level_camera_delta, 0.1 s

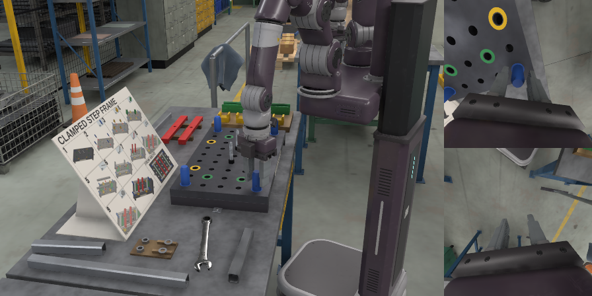R 455 463 1942, 0 100 0, -99 0 -13, 40. L 73 582 1108, 0 100 0, 73 0 -68, 40. Base. Camera 643, -1 40 91, 100 3 0

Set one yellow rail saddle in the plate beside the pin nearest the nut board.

R500500500500500500500 L499488500500500500500
